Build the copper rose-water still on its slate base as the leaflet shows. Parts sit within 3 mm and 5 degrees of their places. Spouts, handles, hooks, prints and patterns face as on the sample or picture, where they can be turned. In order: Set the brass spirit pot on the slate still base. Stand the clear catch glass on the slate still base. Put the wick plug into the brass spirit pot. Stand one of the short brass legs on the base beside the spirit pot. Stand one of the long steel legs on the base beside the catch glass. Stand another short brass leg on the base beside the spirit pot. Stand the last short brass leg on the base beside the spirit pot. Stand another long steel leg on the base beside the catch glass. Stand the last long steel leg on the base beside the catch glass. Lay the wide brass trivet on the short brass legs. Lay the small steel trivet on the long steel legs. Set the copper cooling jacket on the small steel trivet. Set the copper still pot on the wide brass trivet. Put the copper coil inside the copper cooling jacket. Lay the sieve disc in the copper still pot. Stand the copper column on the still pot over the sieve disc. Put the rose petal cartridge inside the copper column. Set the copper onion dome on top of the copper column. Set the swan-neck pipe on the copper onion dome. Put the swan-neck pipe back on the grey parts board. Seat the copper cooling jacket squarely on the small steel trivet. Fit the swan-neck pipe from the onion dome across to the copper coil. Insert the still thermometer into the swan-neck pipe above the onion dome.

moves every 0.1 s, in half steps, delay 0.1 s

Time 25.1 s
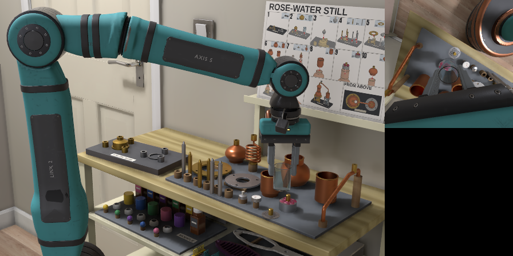C517 R554622554500600500400500501041

R407452599
R403460601
R403466603
R401472603
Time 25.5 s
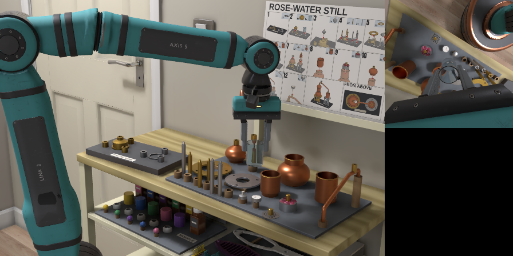C517 R537612572500600500400500501041

R403476605
R403480605
R401484605
R401490605
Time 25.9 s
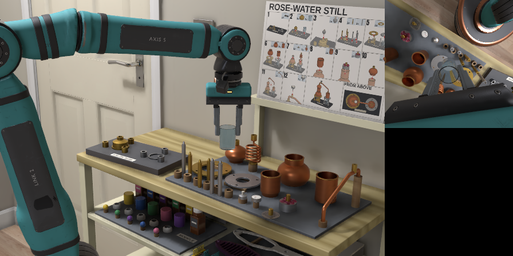C517 R521608590500600499400500501041

R401494607
R401498607
R401504607
R403510605
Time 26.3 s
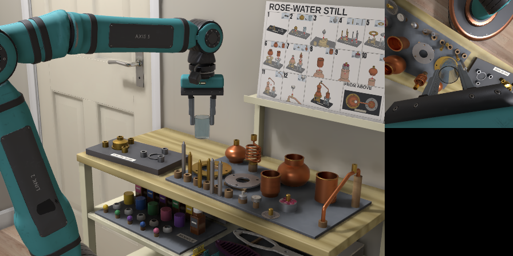C517 R505607607500600499400500501041

R403516605
R403526603
R405536601
R411554595
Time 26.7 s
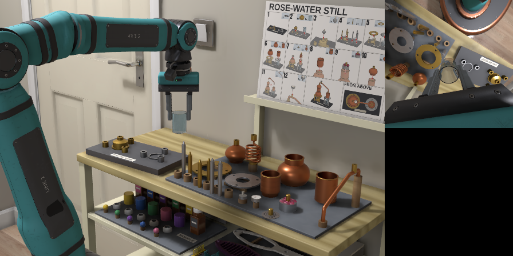C517 R489609625500600499400500501041

R421568587
R438580564
R458582542500500500500
R478574520
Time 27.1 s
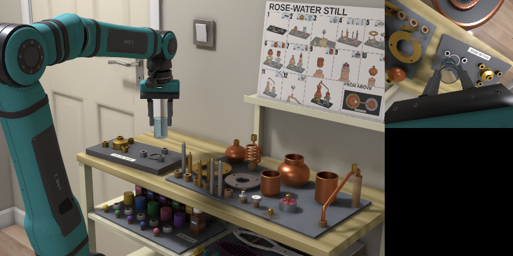C517 R477617638500600500400500501041

R490558508
R498540502
R498526500
hold
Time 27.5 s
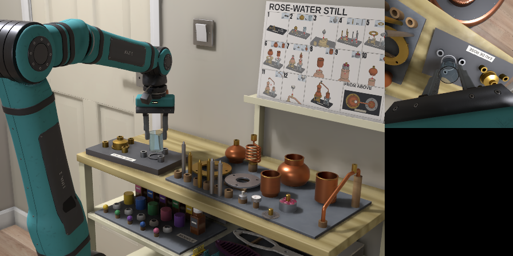C517 R473630642500600499400500501041

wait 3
R500498498
hold
R502498496
hold
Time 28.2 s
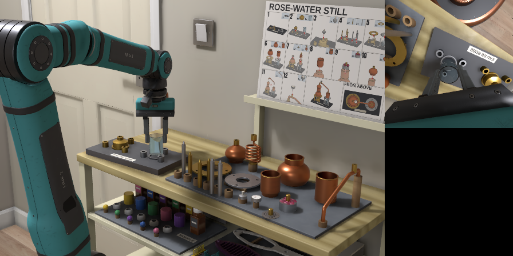C517 R473632642500600499400500501041

hold
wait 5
R498500498
R496504500502500502500
R496508500
